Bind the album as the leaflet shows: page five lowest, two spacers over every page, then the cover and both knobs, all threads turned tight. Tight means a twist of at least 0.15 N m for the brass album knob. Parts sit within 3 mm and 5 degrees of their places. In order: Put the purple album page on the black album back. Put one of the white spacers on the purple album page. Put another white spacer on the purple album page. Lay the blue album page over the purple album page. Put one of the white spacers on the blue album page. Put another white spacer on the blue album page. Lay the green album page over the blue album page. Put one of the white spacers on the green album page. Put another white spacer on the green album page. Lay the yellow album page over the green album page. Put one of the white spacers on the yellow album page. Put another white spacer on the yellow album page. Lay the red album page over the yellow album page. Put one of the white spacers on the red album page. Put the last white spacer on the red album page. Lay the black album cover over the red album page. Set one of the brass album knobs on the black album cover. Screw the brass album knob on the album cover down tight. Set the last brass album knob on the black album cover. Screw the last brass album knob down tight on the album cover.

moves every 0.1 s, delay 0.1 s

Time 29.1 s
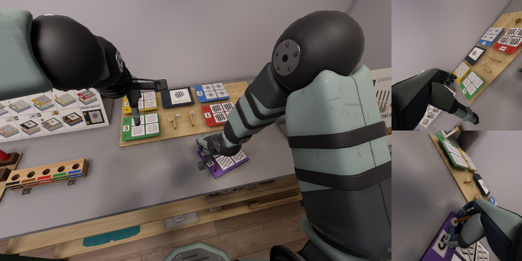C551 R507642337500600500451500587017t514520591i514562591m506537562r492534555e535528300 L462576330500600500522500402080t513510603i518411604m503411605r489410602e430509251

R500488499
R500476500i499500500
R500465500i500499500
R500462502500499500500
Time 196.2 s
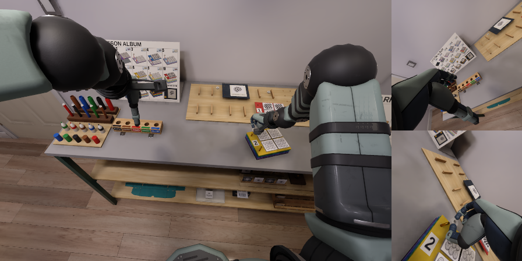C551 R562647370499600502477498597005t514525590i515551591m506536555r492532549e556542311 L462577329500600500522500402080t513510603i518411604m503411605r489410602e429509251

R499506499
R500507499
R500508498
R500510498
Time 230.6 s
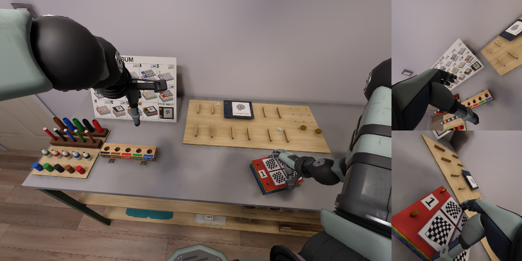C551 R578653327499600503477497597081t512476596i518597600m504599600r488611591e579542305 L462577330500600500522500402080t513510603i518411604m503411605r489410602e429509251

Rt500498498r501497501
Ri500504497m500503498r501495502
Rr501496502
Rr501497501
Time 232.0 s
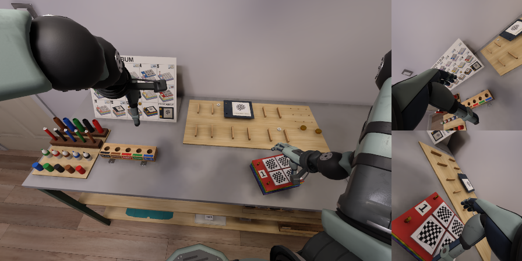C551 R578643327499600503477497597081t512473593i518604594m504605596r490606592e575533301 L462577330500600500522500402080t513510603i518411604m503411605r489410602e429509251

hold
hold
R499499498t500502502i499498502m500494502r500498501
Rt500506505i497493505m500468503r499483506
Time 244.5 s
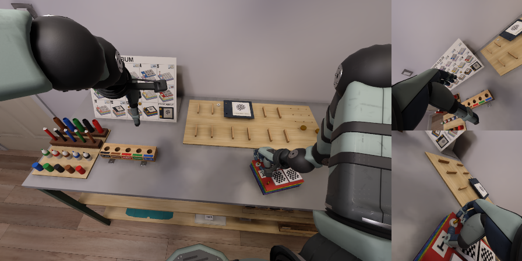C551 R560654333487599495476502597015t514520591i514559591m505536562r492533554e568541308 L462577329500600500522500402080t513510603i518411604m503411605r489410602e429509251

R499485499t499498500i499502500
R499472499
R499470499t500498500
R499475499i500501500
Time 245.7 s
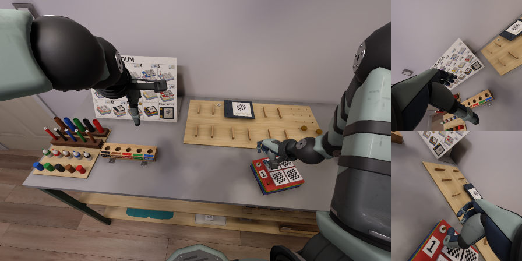C551 R560641333487599495476501597019t514518591i514561592m505536562r492534555e563529303 L462577330500600500522500402080t513510603i518411604m503411605r489410602e429509251

B509495554
B510495562
B510495564
B510495562
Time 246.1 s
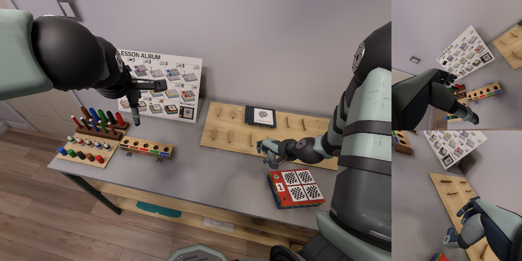C552 R560641333487599495476502597019t514518591i514561592m505536562r492534555e562529303 L462577330500600500522500402080t513510603i518411604m503411605r489410602e428509249

B509496554
B506497542
B504498526
B502499510
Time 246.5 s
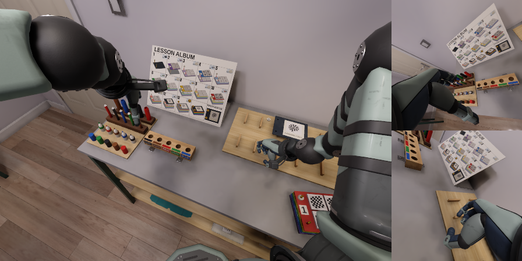C552 R560641332487599495476502597019t514518591i514561592m505536562r492534555e564529301 L462577329500600500522500402080t513510603i518411604m503411605r489410602e429509250

hold
hold
hold
hold
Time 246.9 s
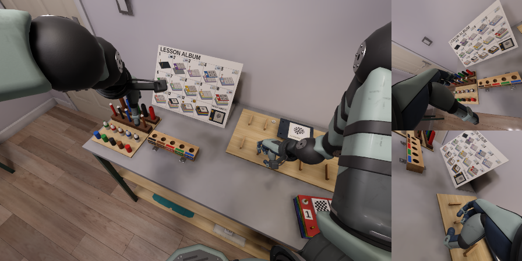C551 R560641333487599495476501597019t514518591i514561592m505536562r492534555e564529302 L462577329500600501522500402080t513510603i518411604m503411605r489410602e429509251

R500500501
R506501510500501499500
R512503520501503498500
R517505529502504496500
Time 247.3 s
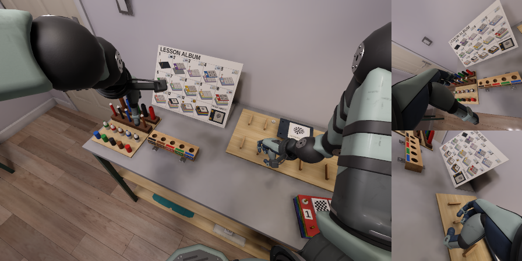C551 R562642336488599496478502597019t514518591i514561592m505536562r492534555e564530303 L462577330500600500522500402080t513510603i518411604m503411605r489410602e429509251

R521506535502505495500
R523507539502506495500
R524507541502506495500
R525507540502506494500
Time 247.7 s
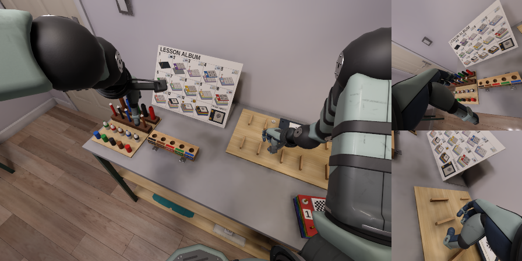C551 R573645355495600499487500599019t514518591i514561592m505536562r492534555e563537307 L462577329500600500522500402080t513510603i518411604m503411605r489410602e429509251

R525507540502507493500
R525507541503507494500
R524507541503507494500
R524507541502506494500
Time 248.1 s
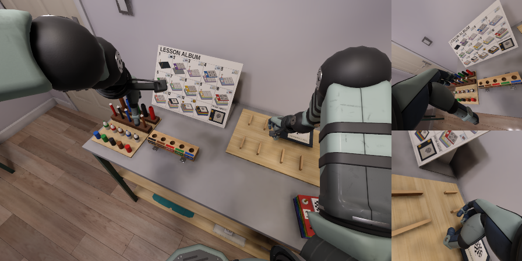C551 R583648372503600502496498600019t514518591i514561592m505536562r492534555e563547312 L462577329500600500522500402080t513510603i518411604m503411605r489410602e429509251

R524506541502506494500
R522506537503506495500
R519505533503505495500
R515503526502503496500
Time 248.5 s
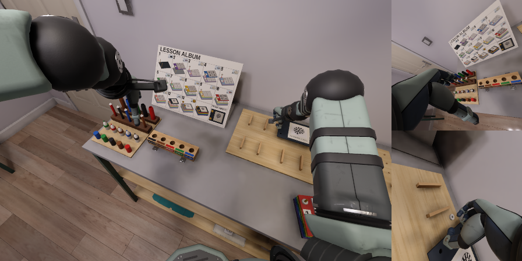C552 R593652390511599504505495600019t514518591i514561592m505536562r492534555e565560316 L462577329500600500522500402080t513510603i518411604m503411605r489410602e429509250

R511502519501502498500
R506500510501501499500
hold
hold
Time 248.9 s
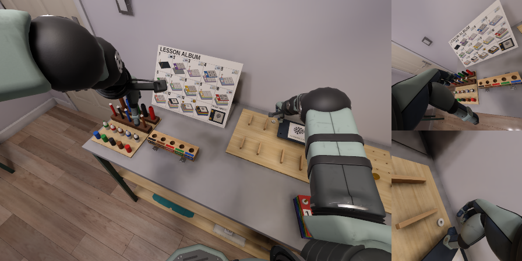C552 R598653397514599505508494600019t514518591i514561592m505536562r492534555e567567317 L462577329500600500522500402080t513510603i518411604m503411605r489410602e429509250

hold
R496509499
R493518499
R494519499
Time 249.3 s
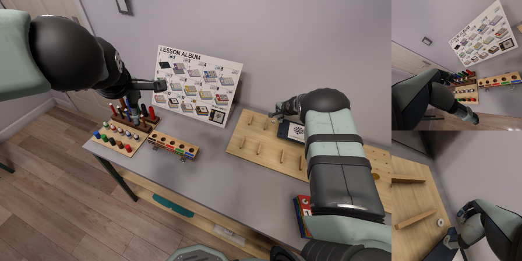C551 R597656397514599505508494600019t514518591i514561592m505537562r492534555e567570317 L462577329500600500522500402080t513510603i518411604m503411605r489410602e429509251

R498516499
R500511498
R499507498
R499503498
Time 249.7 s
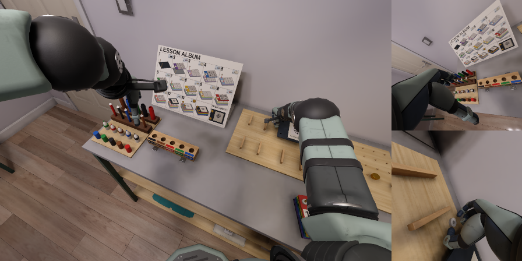C551 R596663397514599505508494600019t514518590i514561592m505536562r492534555e567575317 L462577329500600500522500402080t513510603i518411604m503411605r489410602e429509250

hold
hold
Rt500501500i500498500
Rt501505500i501495500
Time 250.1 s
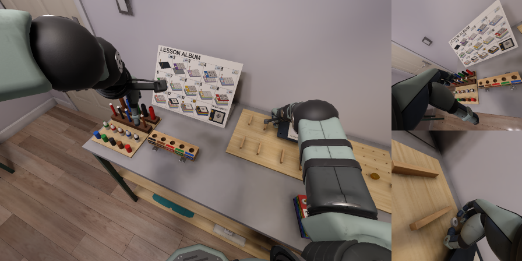C551 R596663398514599505508494600018t513518590i514561592m505536562r492534555e567575318 L462577329500600500522500402080t513510603i518411604m503411605r489410602e429509251

Rt501508500
Rt501504501i501495500
Ri500495500
Ri500495500
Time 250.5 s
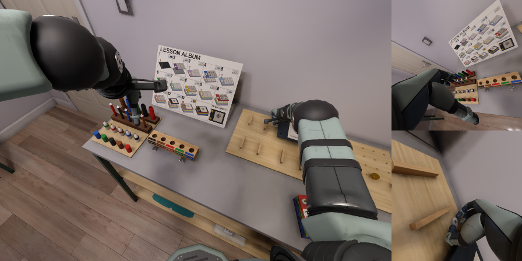C551 R596663398514599505508494600010t514523590i515554592m505536562r492534555e567575318 L462577329500600500522500402080t513510603i518411604m503411605r489410602e429509251

Rt500501500
Rt500503500
Rt500504500
Rt501500500
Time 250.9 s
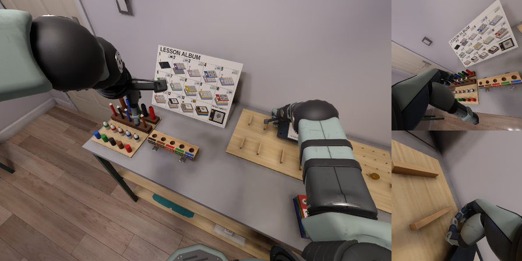C551 R596663398514599505508494599007t514525590i515552591m505536562r492534555e567575318 L462577329500600500522500402080t513510603i518411604m503411605r489410602e429509251

Rt501502499i501496498m500500498r500501498
Rm500500497r500500497
Rt501503499
Ri500496499m500500497r500500498
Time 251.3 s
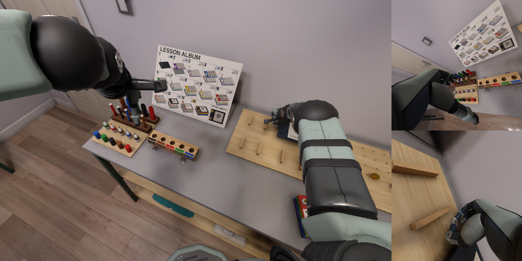C551 R596663397514599505508494600006t514525590i515551591m505537559r492534552e567575318 L462577329500600500522500402080t513510603i518411604m503411605r489410602e429509251

hold
Rm500500497r500500498
hold
Rm500500498r500499499
hold
Rr500499499
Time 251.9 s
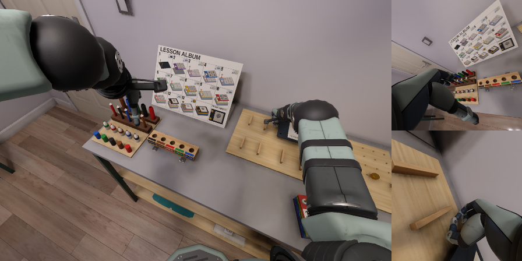C551 R596663398514599505508494599006t514525590i515551591m505537555r492533549e567575318 L462577329500600500522500402080t513510603i518411604m503411605r489410602e429509251

Rr500499499
hold
Rr500499500
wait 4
R499496499
R499491499
R499483499
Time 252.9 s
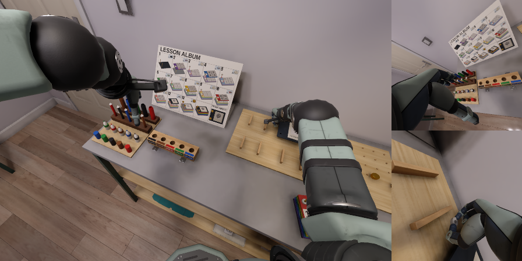C551 R596662397514599505508494600006t515525590i515551591m505537555r492532549e567574317 L462577329500600500522500402080t513510603i518411604m503411605r489410602e429509251

R499478498
R499475498
R499476498
R499485499
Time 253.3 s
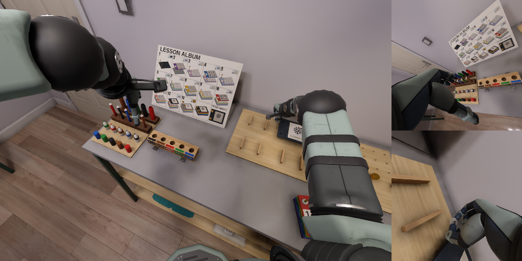C551 R596653397514599505508493599006t515525590i515551591m505537555r492532549e566565317 L462577329500600500522500402080t513510603i518411604m503411605r489410602e429509250

hold
hold
hold
R499498498 B500500499
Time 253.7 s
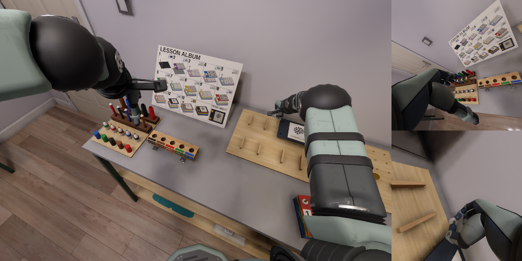C552 R596651397514599505508494600006t515525590i515550591m505537555r492532549e566564317 L462577329500600500522500402080t513510603i518411604m503411605r489410602e429509250

B498501491
B496502475
B494504458
B492505446
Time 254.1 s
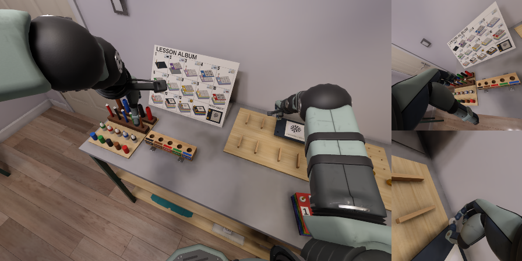C552 R596651397514599505508494600006t515525590i515550591m505537555r492532549e566564316 L462577329500600500522500402080t513510603i518411604m503411605r489410602e430509250

B490506438
B490506435
B490506438
B491505446
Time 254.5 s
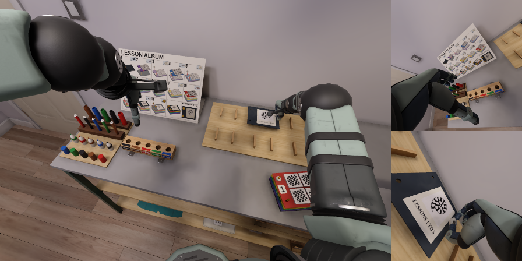C551 R596651397514599505508494600006t515525590i515550591m505537555r492532549e566564317 L462576329500600500522500402080t513510603i518411604m503411605r489410602e429509250

B494504458
B496502473
hold
hold
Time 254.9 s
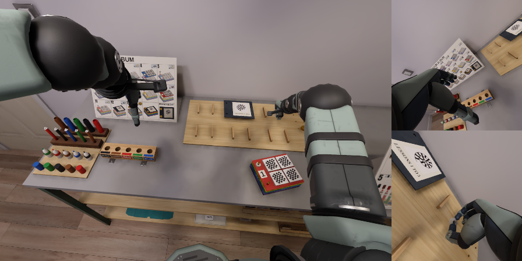C551 R596651397514599505508494600006t515525590i515550591m505537555r492532549e566564317 L462577329500600500522500402080t513510603i518411604m503411605r489410602e429509251

hold
hold
hold
R499498496
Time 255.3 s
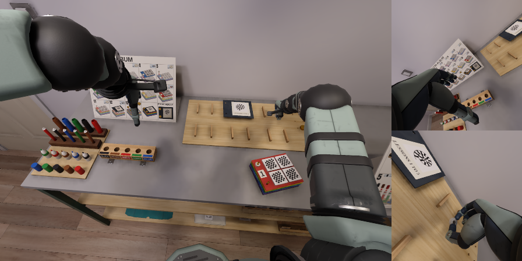C552 R596651397514599505508494600006t515525590i515550591m505537555r492532549e566564317 L462577329500600500522500402080t513510603i518411604m503411605r489410602e429509250

R495498486500497500500
R490497475499493501500
R485495465499490501500
R483495457499488502500
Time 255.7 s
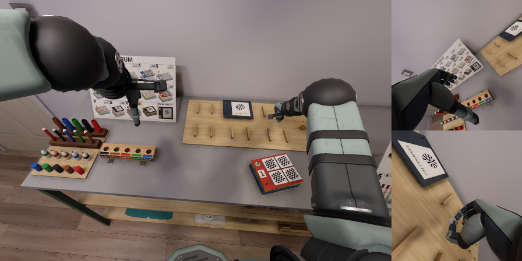C552 R593650390513599505500495600006t515525590i515550591m505537555r492532549e564556315 L462577329500600500522500402080t513510603i518411604m503411605r489410602e429509250

R482495453498486502500
R481495452498485502500
R481495452498484502500
R481495452498483502500
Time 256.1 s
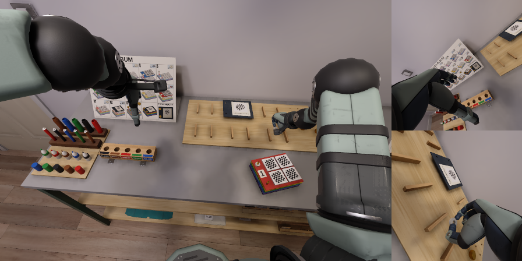C551 R585649369510599506479496598006t515525590i515550591m505537555r492532549e564545312 L462577329500600500522500402080t513510603i518411604m503411605r489410602e429509251

R481495452497483503500
R481496451497483503500
R481496451498482502500
R482496451498483502500
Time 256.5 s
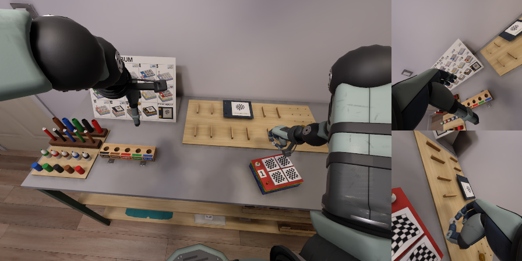C551 R577647348505600504454499589006t515525590i515550591m505537555r492532549e567540308 L462577329500600500522500402080t513510603i518411604m503411605r489410602e429509251

R482497452498484502500
R481498453498484502500
R482499455498486502500
R484499460498488502500
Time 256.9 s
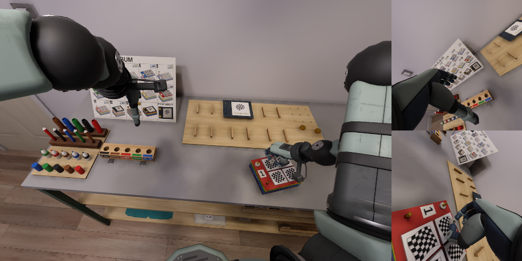C551 R569646327502600503434499575006t515525590i515550591m505537555r492532549e571538306 L462577329500600500522500402080t513510603i518411604m503411605r489410602e429509251

R488499468498491501500
R491499476499493501500
R495499487
R498500495
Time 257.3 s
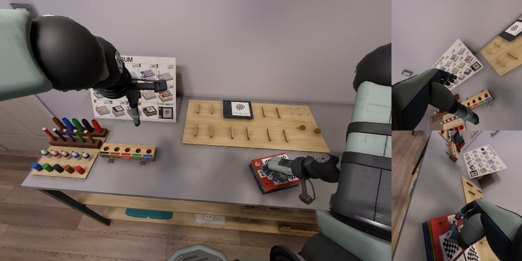C551 R564646315500600501425499566006t515525590i515550591m505537555r492532549e573538305 L462577330500600500522500402080t513510603i518411604m503411605r489410602e429509251

hold
hold
hold
hold
R498500498497500494500
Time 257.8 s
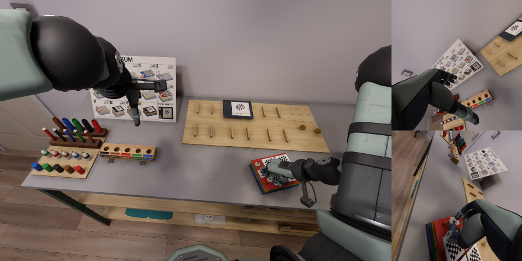C551 R564647314500600501425499566006t515525590i515550591m505537555r492532549e573538305 L462577330500600500522500402080t513510603i518411604m503411605r489410602e429509251

R497501498495500490500
R497502498496500493500
R498504498
R500506499
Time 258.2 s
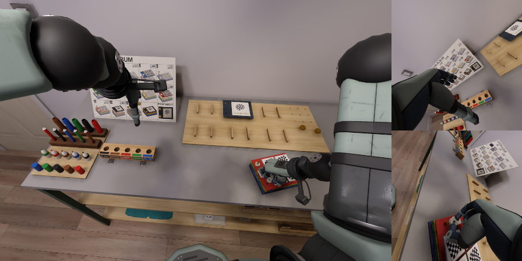C551 R564648314510599496426510566006t515525590i515550591m505537555r492532549e565537307 L462577330500600500522500402080t513510603i518411604m503411605r489410602e430509251

R501508499
R501509498
R499510499e501512507
R499509499e500512506
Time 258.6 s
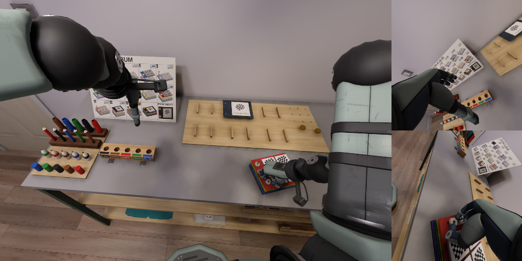C551 R564652314509599495426510566006t515525590i515550591m505537555r492532549e566541309 L462577329500600500522500402080t513510603i518411604m503411605r489410602e429509251

R499506499
R499503499
hold
hold
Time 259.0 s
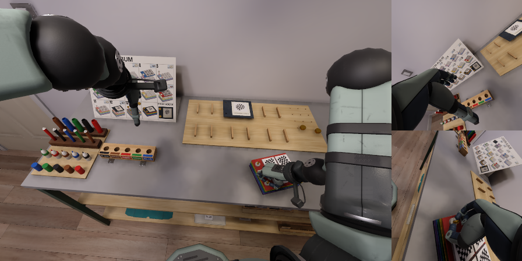C551 R564654314509599496426510566006t515525590i515550591m505537555r492532549e566543310 L462576329500600500522500402080t513510603i518411604m503411605r489410602e429509251

hold
Rt500502499i500497499
Rt500501500i500499500
Rt500499500i500501500
hold
